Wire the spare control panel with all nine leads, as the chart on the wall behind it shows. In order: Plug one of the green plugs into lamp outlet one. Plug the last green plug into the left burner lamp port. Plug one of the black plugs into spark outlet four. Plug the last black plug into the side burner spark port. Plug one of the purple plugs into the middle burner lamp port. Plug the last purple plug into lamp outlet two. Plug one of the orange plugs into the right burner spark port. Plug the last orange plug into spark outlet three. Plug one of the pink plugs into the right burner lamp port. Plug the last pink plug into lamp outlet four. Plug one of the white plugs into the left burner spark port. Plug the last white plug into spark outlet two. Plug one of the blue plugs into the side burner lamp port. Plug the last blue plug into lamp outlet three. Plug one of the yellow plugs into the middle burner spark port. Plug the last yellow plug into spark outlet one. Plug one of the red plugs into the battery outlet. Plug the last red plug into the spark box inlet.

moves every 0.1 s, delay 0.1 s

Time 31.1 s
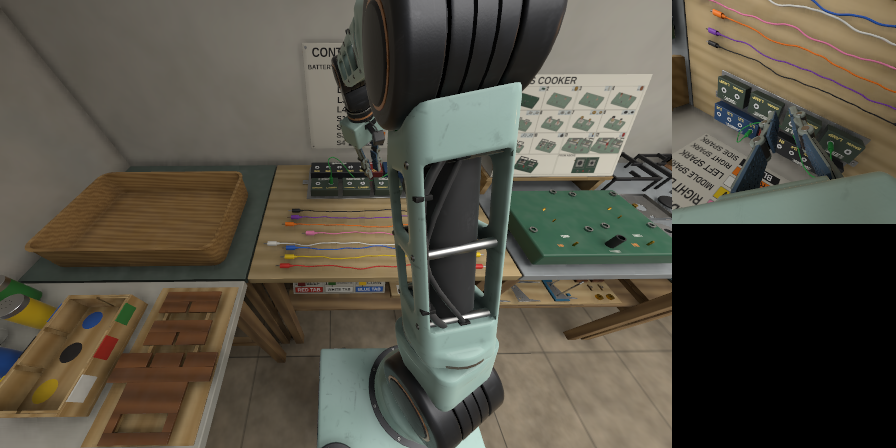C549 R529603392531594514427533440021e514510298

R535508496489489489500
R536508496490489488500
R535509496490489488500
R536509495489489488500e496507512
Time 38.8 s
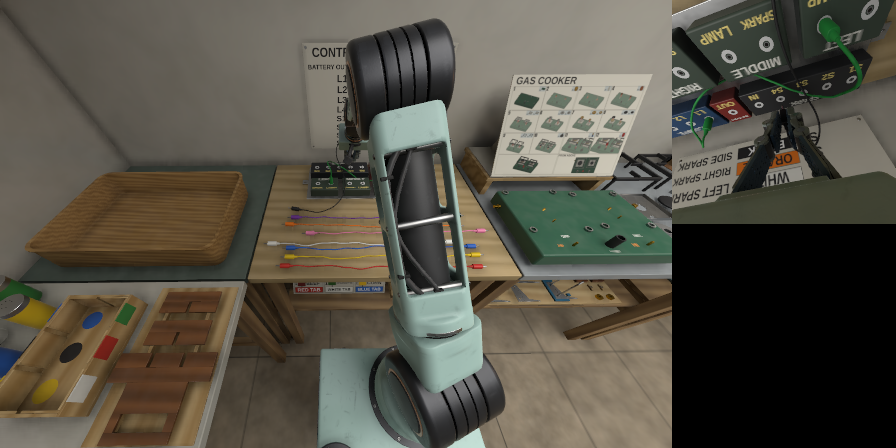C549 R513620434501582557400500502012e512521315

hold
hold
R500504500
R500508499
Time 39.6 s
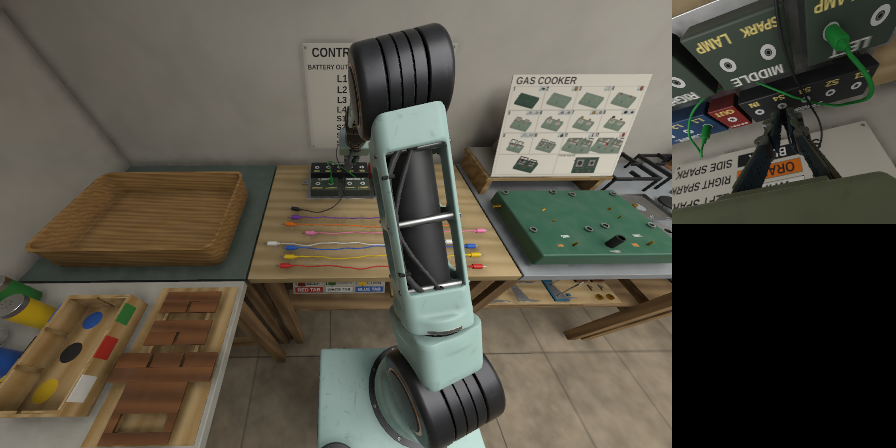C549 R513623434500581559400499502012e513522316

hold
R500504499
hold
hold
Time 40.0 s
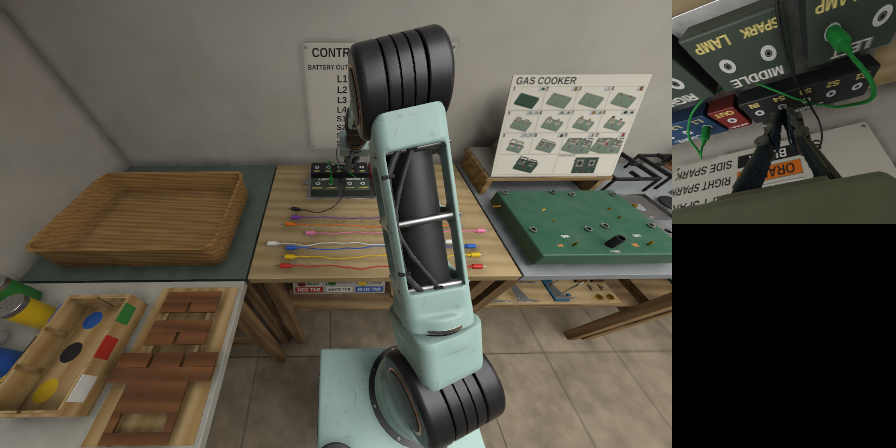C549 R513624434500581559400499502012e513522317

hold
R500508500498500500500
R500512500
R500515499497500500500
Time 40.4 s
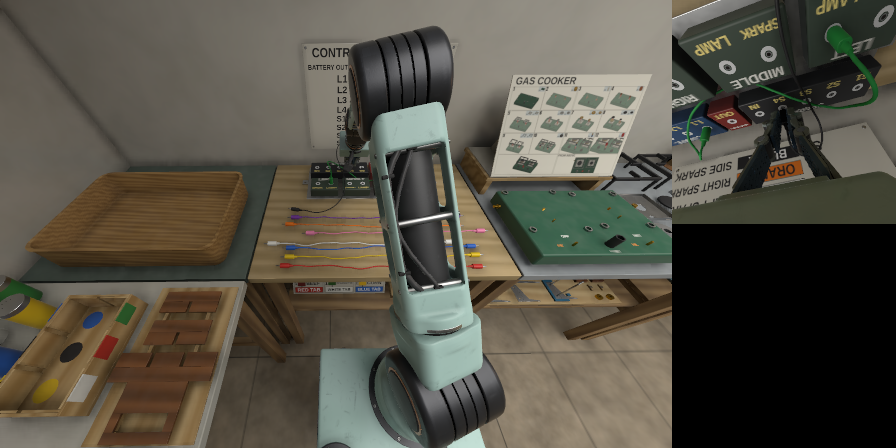C549 R513625434500581558400499501012e513523318

R500517498
R500517498
R500512498
R500505499497500500500
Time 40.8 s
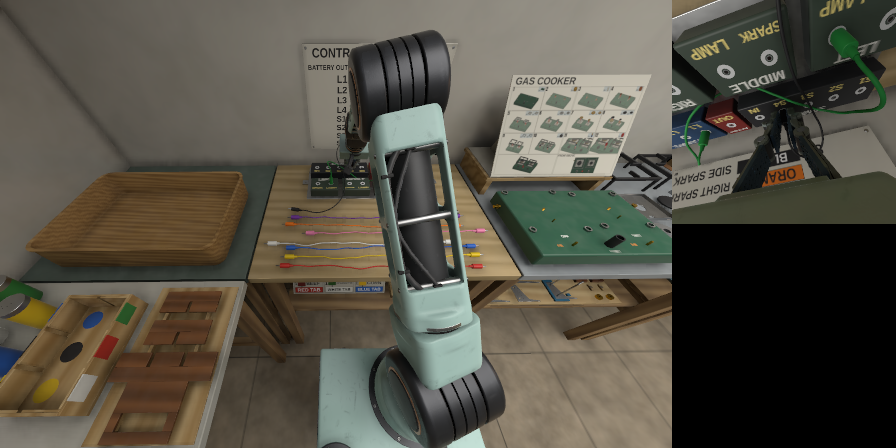C549 R513626434500581559400499501012e513523318

R500499499498500500500
R500498499499500500500
hold
R500500499
R500501499
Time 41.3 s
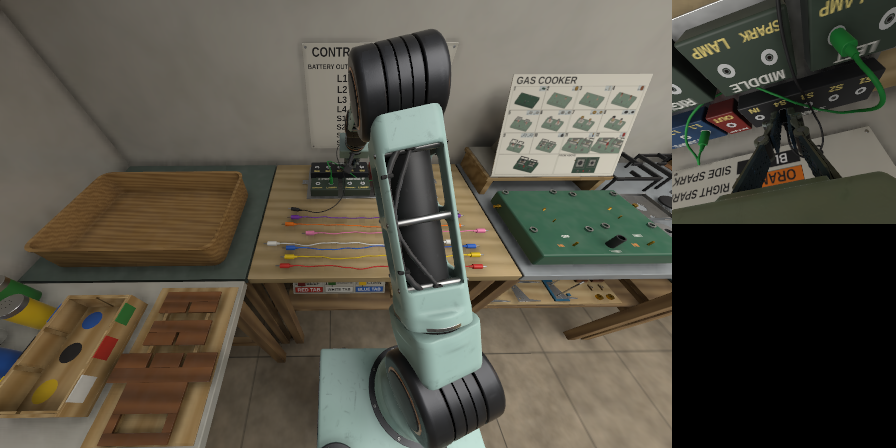C549 R514626434500582558400500501012e513523318

R500502499
hold
hold
R500502499500500500510
R500502499500500500509
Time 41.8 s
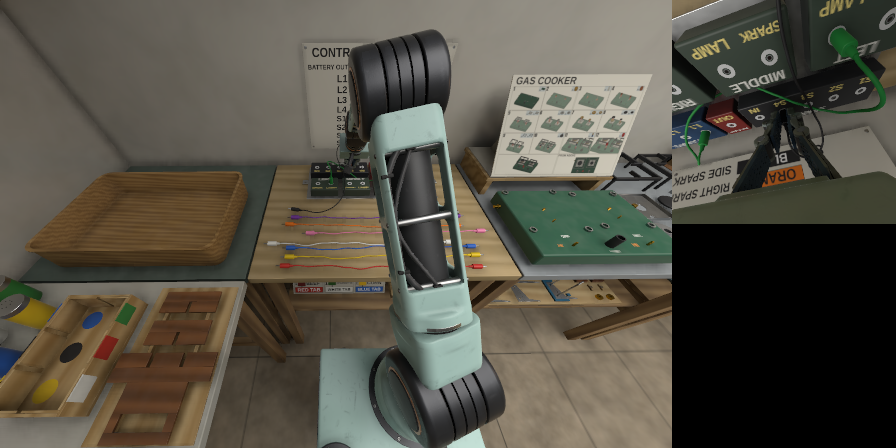C549 R514626434500581558400500501012e513523318

hold
hold
R500495503
R500486507
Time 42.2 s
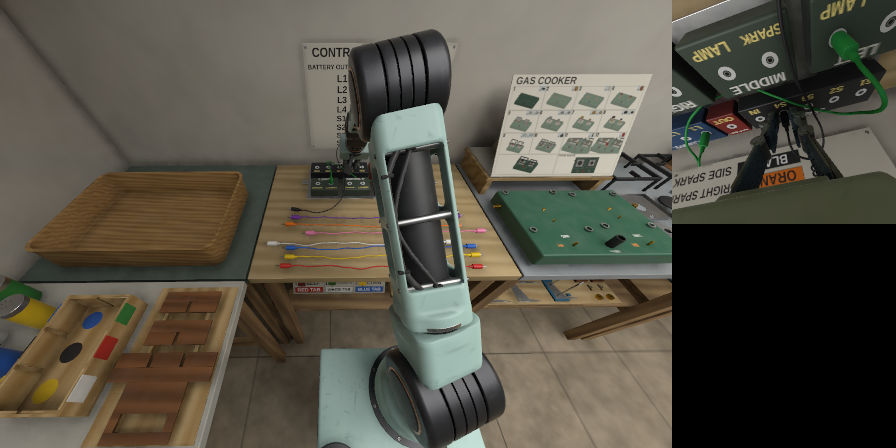C549 R514626434500581558400499501021e513523318

R500478503499501501500
R500471492497503503500
R500471485495506506500
R499475484492509509500
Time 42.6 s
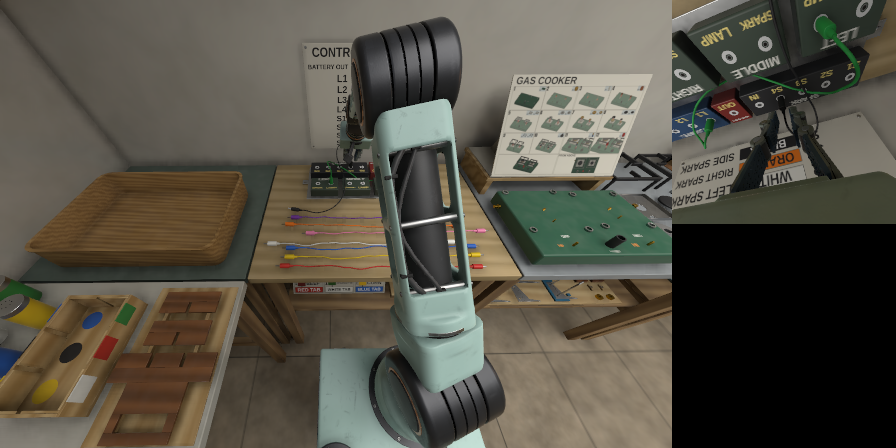C549 R514615432499584555400495506021e514519313

R499479486491511511500
R500480487490512512500
R499480486490511512500
R498481485490511511500
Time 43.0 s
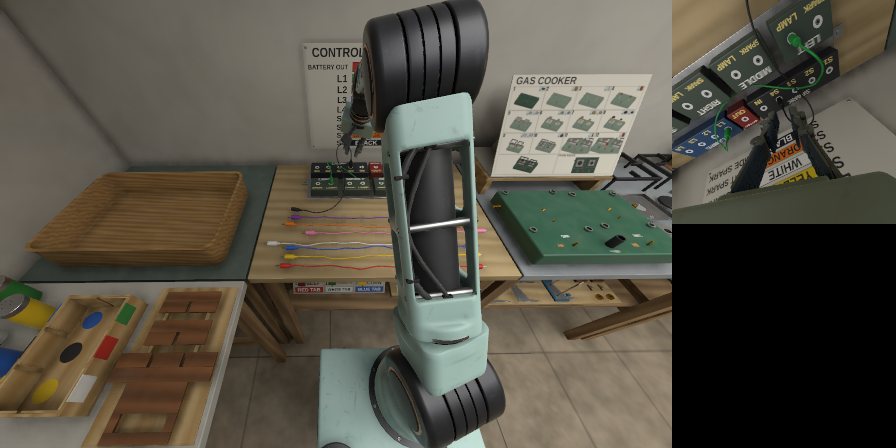C549 R513606425492590543405480525021e516517311

R495484483491511511500
R491488482491511512500
R488492481490511512500e499497497
R485496481490511512500e498498497
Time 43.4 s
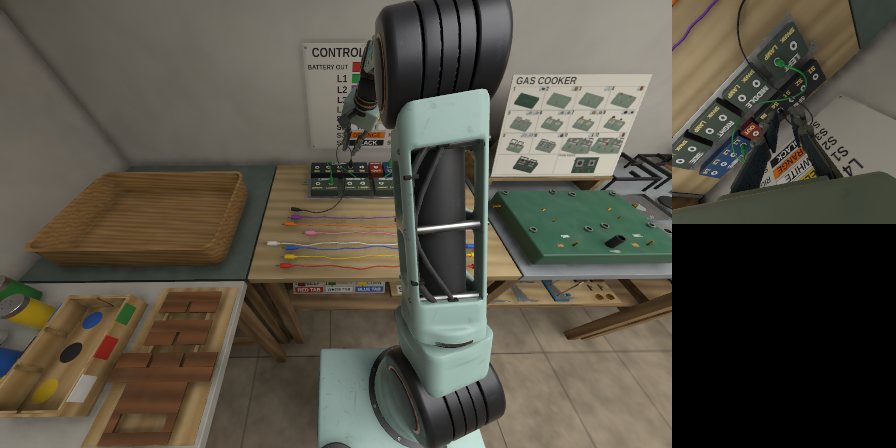C549 R509600418483593533416469544021e517515309

R483499481490511511500
R484501481490511511500
R483502481491511512500
R483503481491512512500
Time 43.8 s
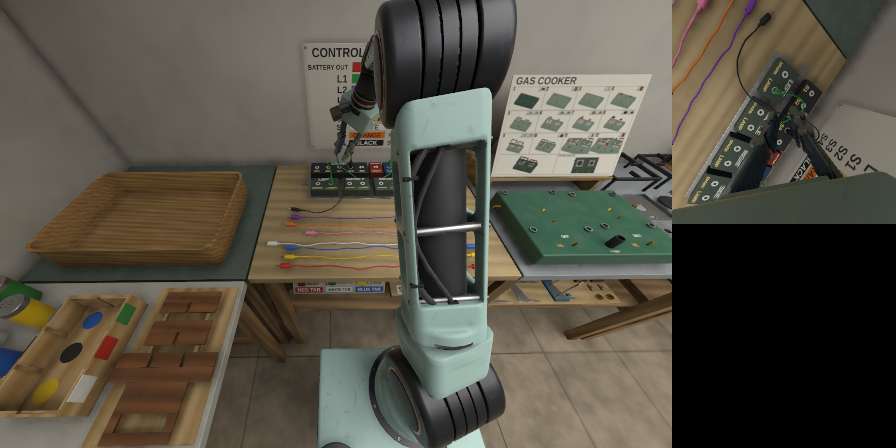C549 R502600409472593524431463562021e518514307

R484503481490511512500
R484504482490511512500
R484505482491511512500
R484506482491511511500
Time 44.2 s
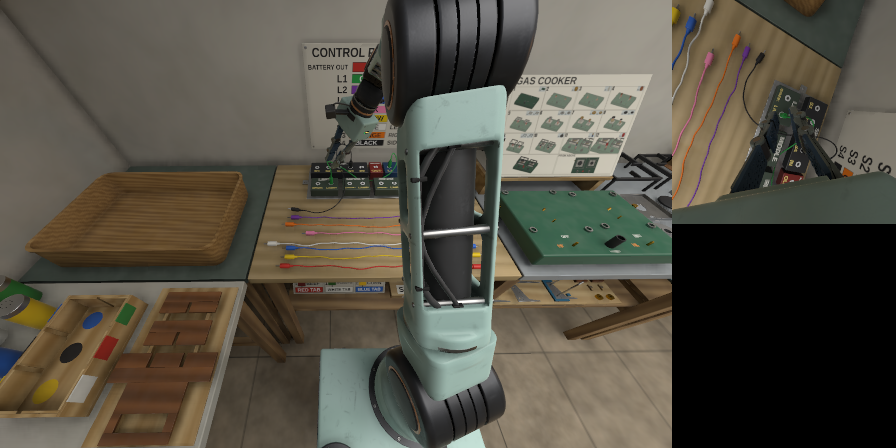C549 R495602401458589518450462578021e519513305

R484508483490511511500
R484510482490511512500
R485510483491511512500
R486511484491511511500
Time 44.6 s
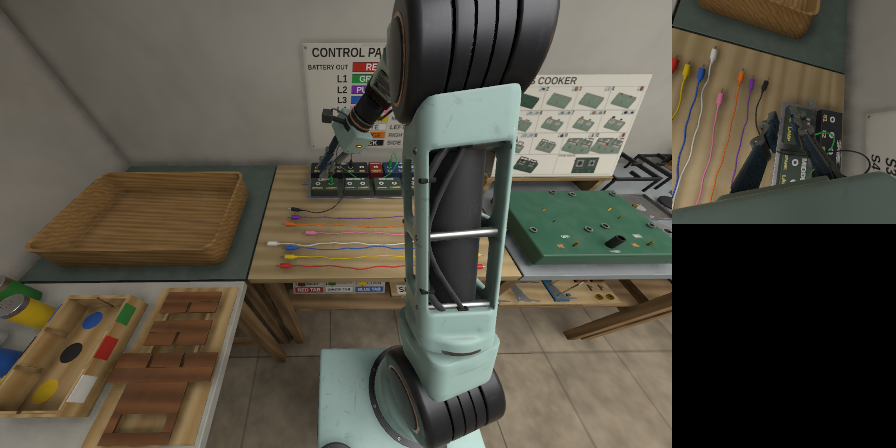C549 R488606394446583514471466590021e520512304

R486513485490511512500
R487515486491511512500
R490517488491511511500
R491519489491511511500
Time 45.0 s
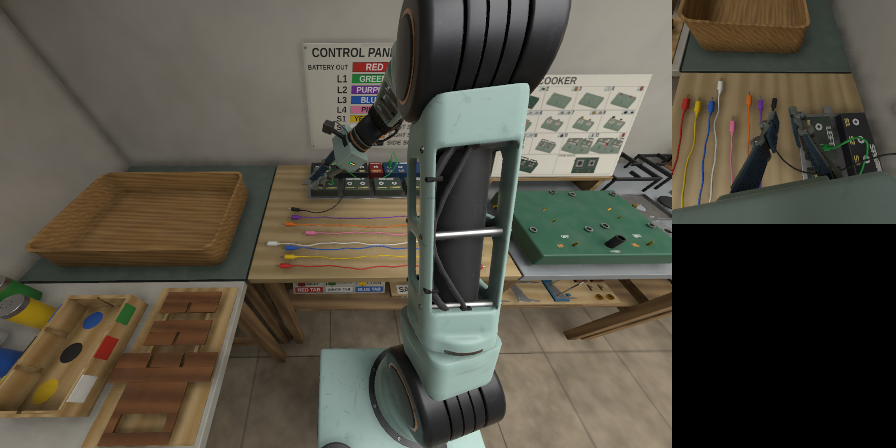C549 R482612388434574513492476597021e522512305

R492521491490511512500
R494522493490511512500
R495523495491510511500
R497523497492510510500
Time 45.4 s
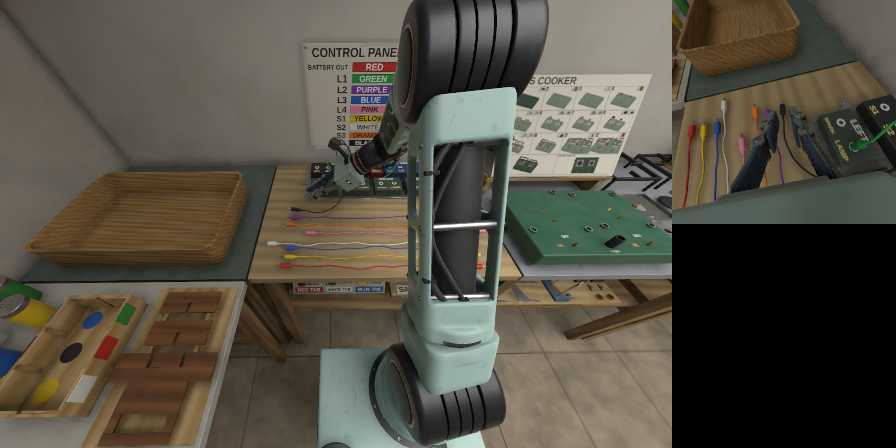C549 R479621384425564515512490599021e524516311

R498521498493509509500
R499518499495506506500
R500513499497503503500
R499506500499501501500
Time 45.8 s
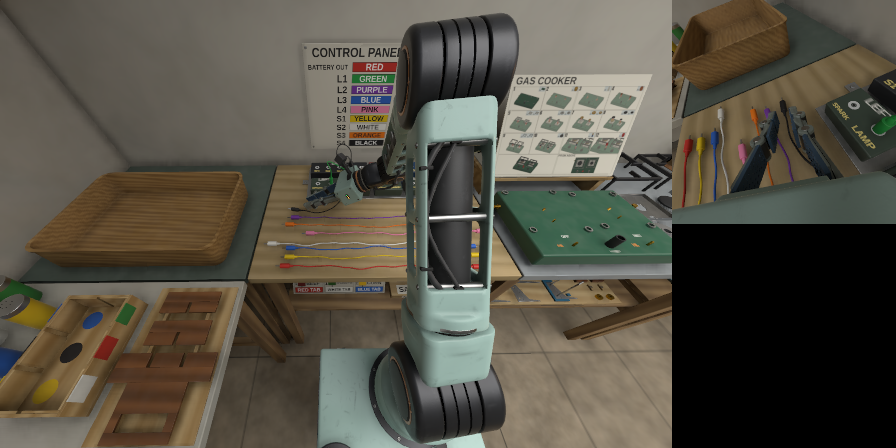C549 R478629384420557518522500598021e526520317

R499502500
hold
hold
hold
R493501501
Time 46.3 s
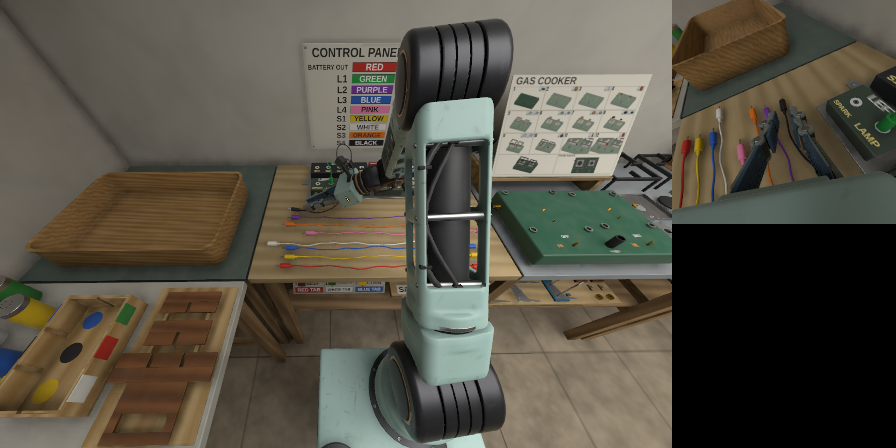C549 R478630384420557518522500598021e525521317

R484503503
R476507505
R474509505e486508507
R481511503
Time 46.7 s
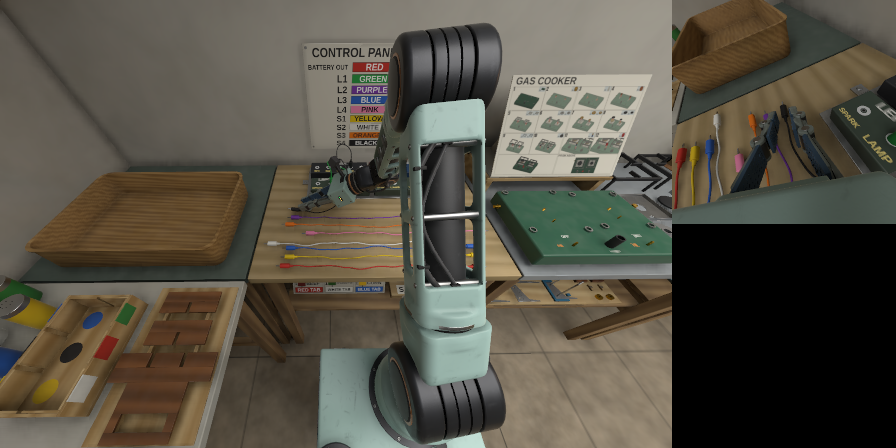C549 R471632386420557518522500598021e521523319

R492512501
R498510501
R500507500
R500504500500499500500
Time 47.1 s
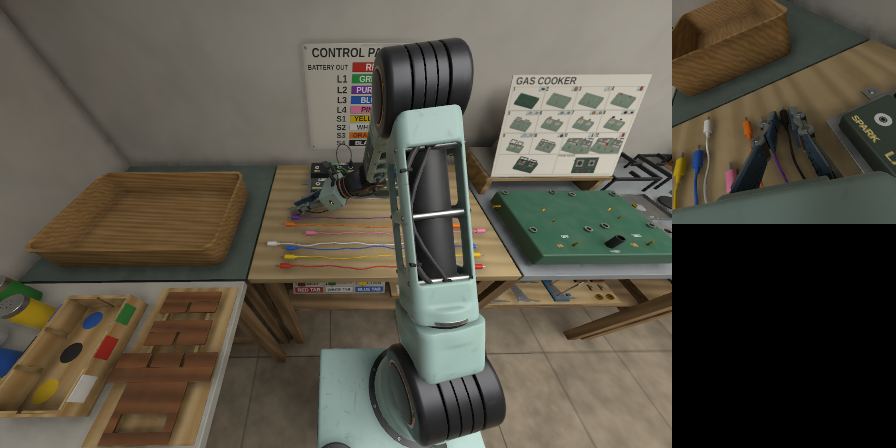C549 R467636386420557518522500598021e520525322

hold
hold
R500502499500500500490
R500502499500500500490
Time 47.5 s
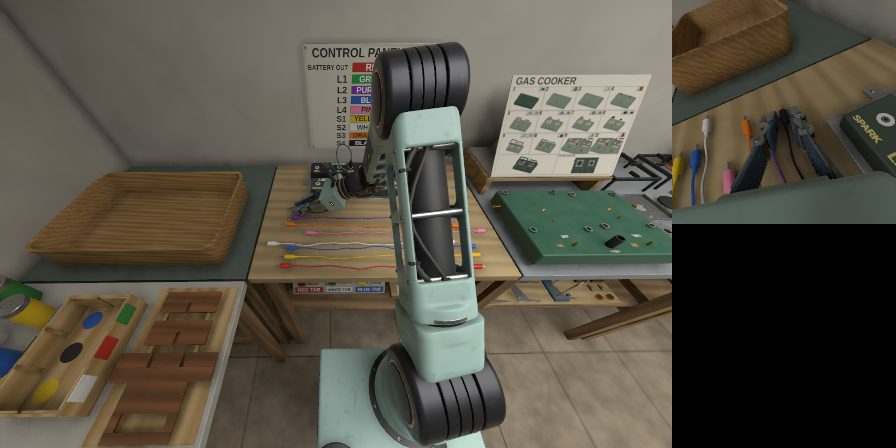C549 R467637386420557517521500598021e520526322

R501502500500500499490
R501502501500501499486
hold
hold
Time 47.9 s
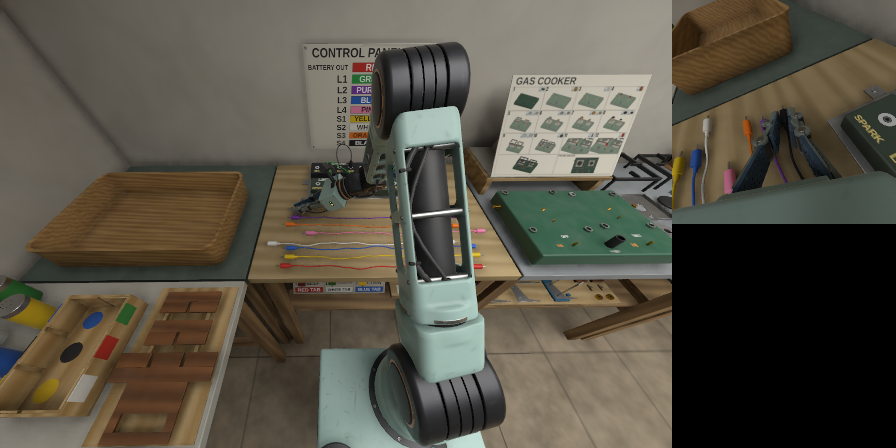C549 R467637386420557517521500598013e520526322

R501500501500500499500
R501489501502498497500
R502477501504496495500
R507469500506492492500
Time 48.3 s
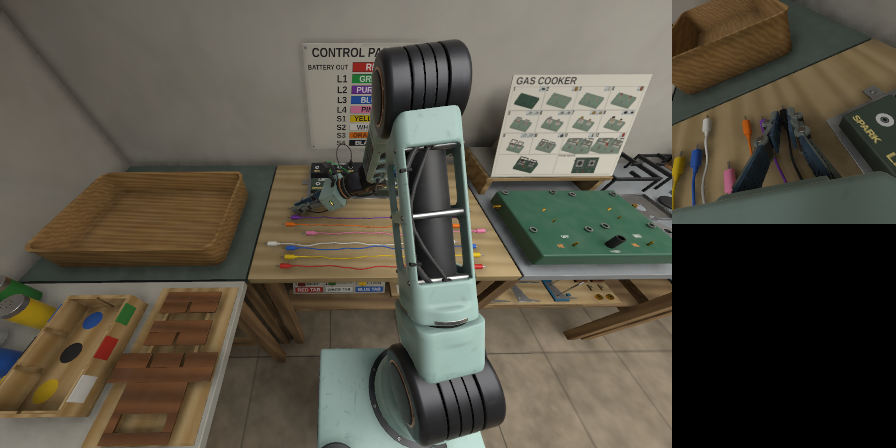C549 R467634386421559517519498598013e520522318

R514466502508490490500
R523470505509489489500
R529476507509488488500
R533481508509488488500
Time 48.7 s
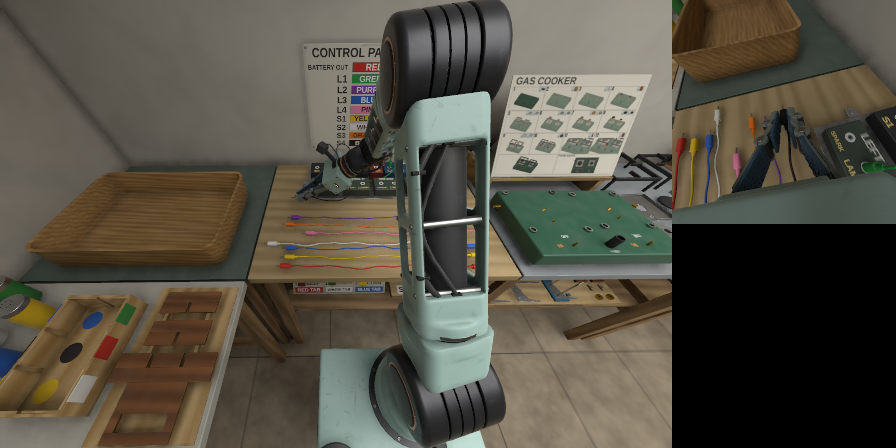C549 R475620388429569514503484599013e521516310

R536483508509488488500
R536485508510488489500
R536485508510488489500
R535485508509489488500
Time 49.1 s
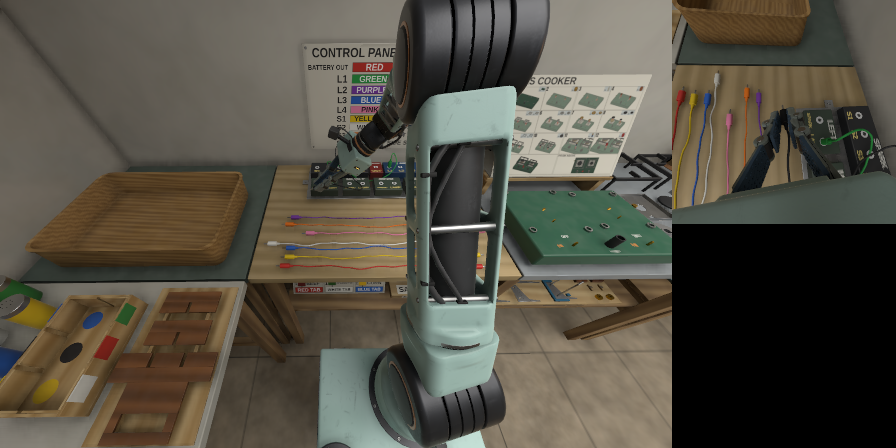C549 R490613391439578512481471594013e523513306

R536484508509489488500
R536485509509488488500
R536486508509489488500
R536485509510489488500
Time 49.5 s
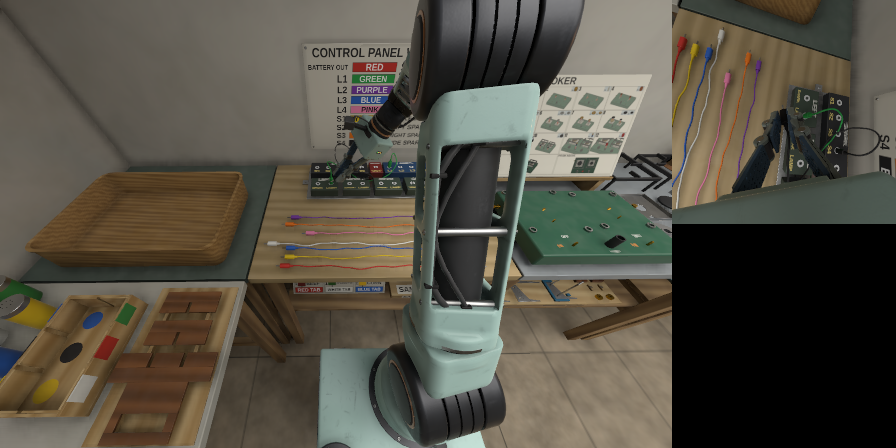C549 R506606394452587514460464584013e525511304

R536485508510488488500
R537487509509488488500
R538489509509489488500e501498496
R538490509510489488500
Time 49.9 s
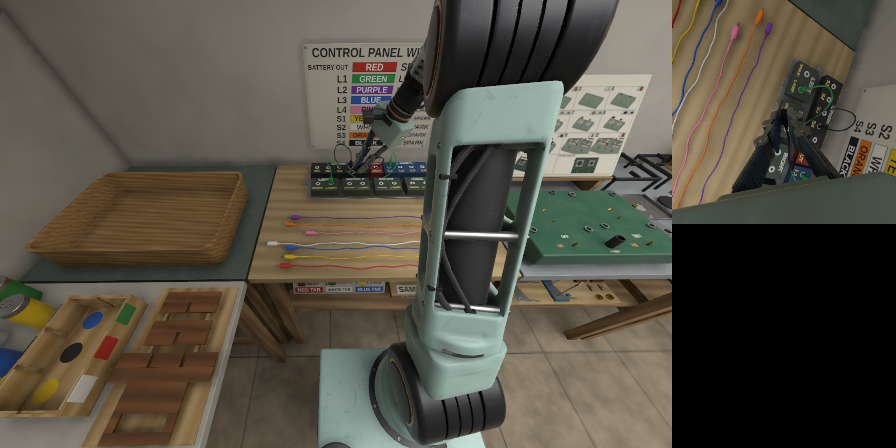C549 R522600398465592519439462570013e527510302

R537492509510489488500
R539494509509489488500
R540496509509488488500
R540497509510489488500
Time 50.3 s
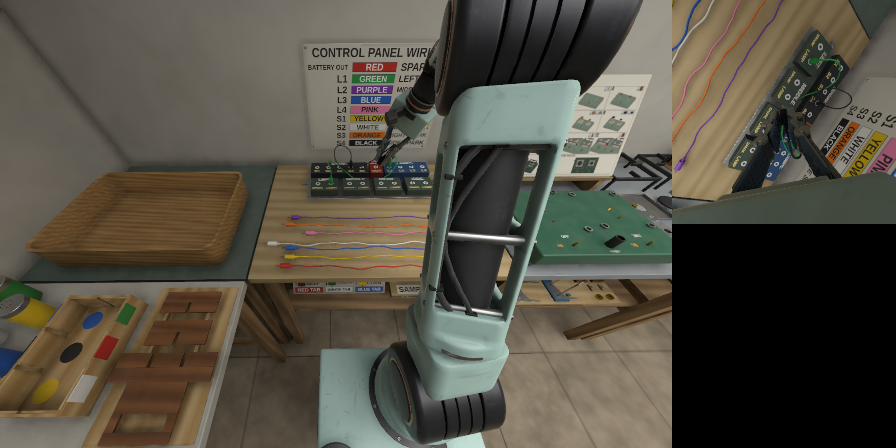C549 R539597401477593527422466552013e529510301

R539499509510489488500
R539500510510489488500
R538502510510489488500
R536509508510489488500
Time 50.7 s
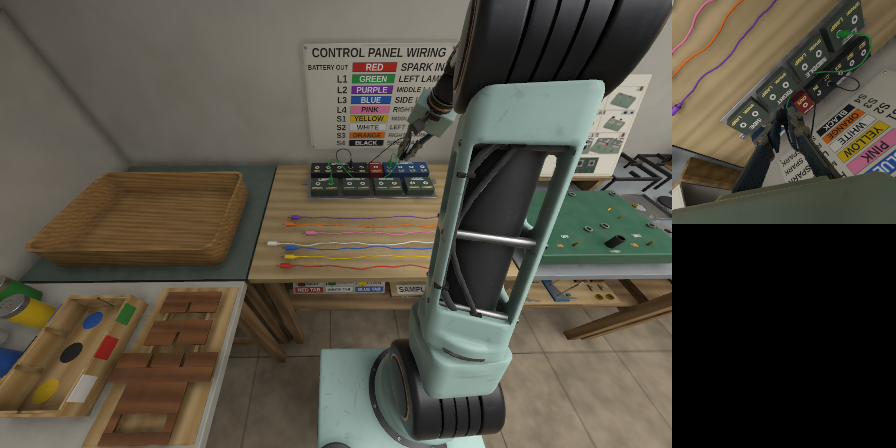C549 R556597405488592538409474533013e533509300

R532517507510489488500
R523527506510489488500
R512534504509489488500
R505536502509489489500
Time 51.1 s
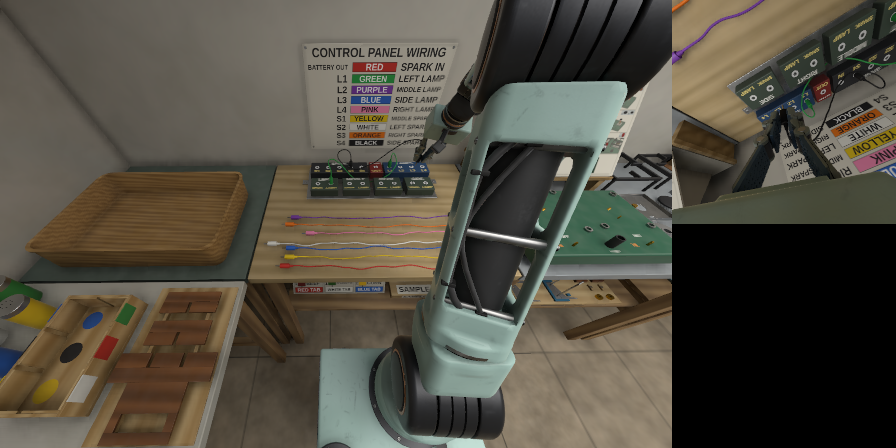C549 R568606408497587549402488514013e537510300

R501533501508491490500
R500525499505495494500
R499517499502498497500
R500509499
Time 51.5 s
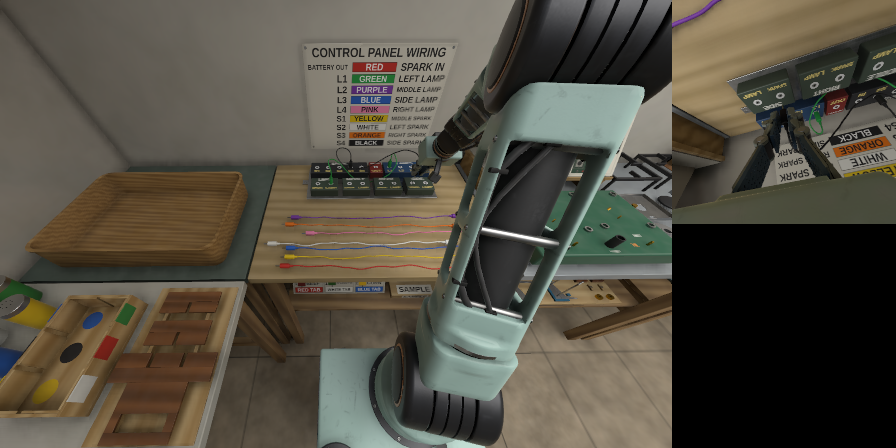C549 R569618408501582557400499502013e541511301

R500504500500499500500
hold
hold
hold
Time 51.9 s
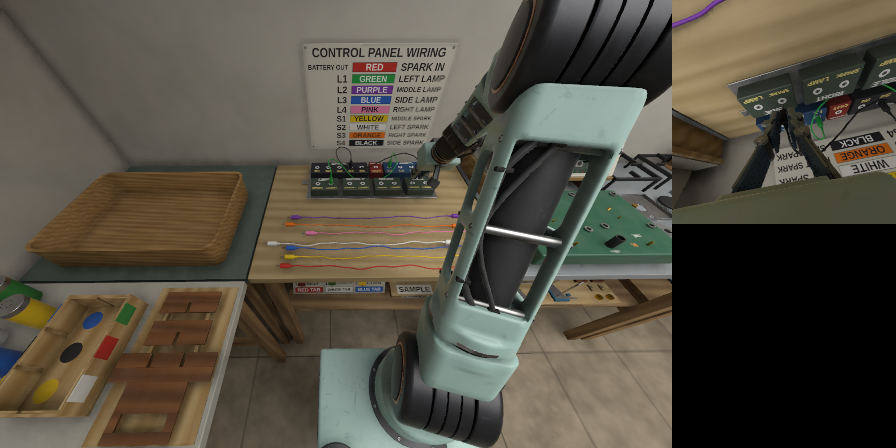C549 R569620408501582558400500501013e542511302

R499504500501500500500
R499509501502500500500
R500509500
R500507499
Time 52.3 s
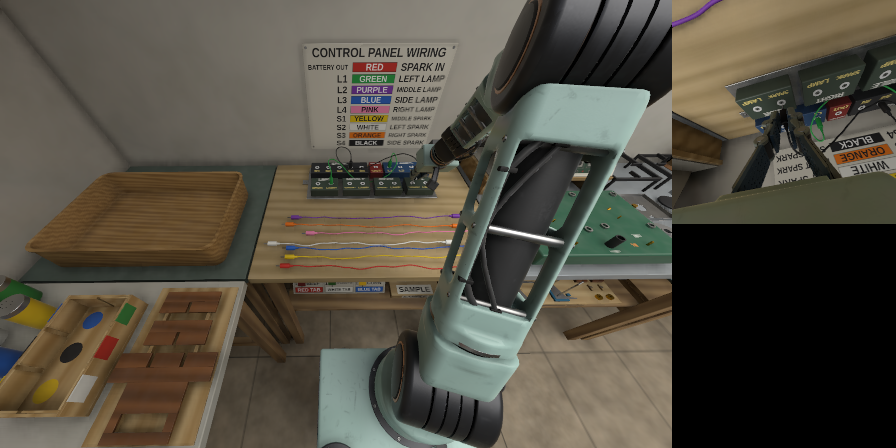C549 R569622408501581559400500501013e544512302

R500505500
R500506500
hold
hold
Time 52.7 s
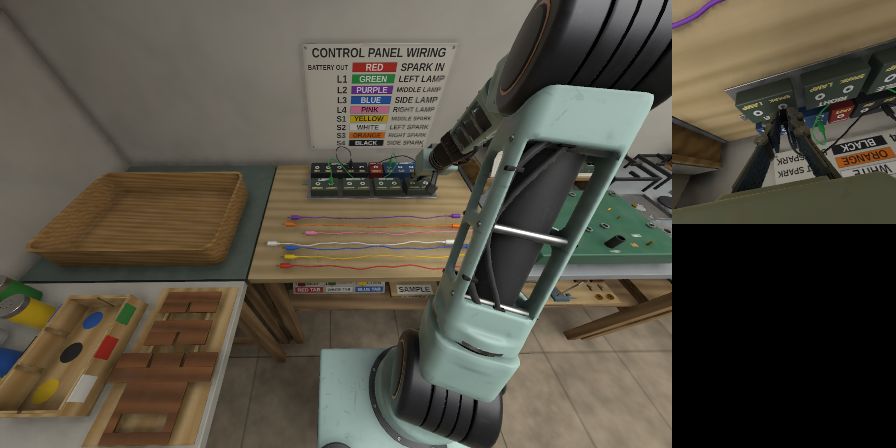C549 R569624409501580559400500501013e545512303

hold
R499507500
R499512500499500500500
R500514499498500500500
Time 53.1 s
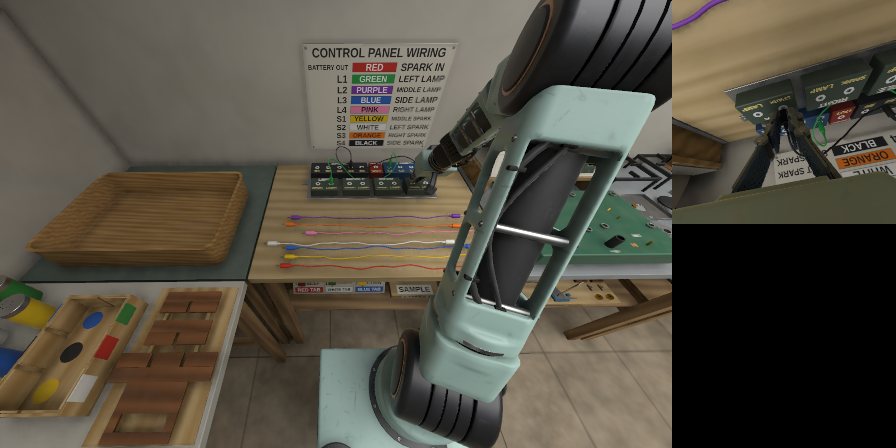C549 R569625409501580560400500502013e546512303

R500516499497500501500
R500516499
R499511498
R499505499498500500500
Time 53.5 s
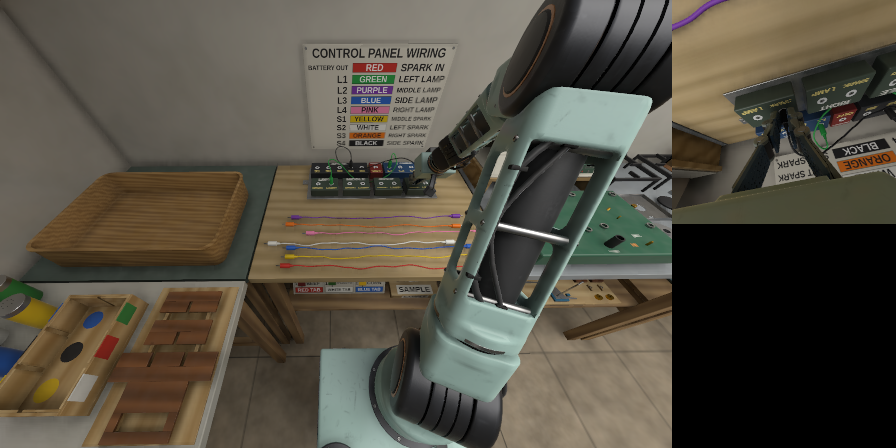C549 R569626409501580560400500502013e547513304

R500500499499500500500
R500499499
hold
R500500499
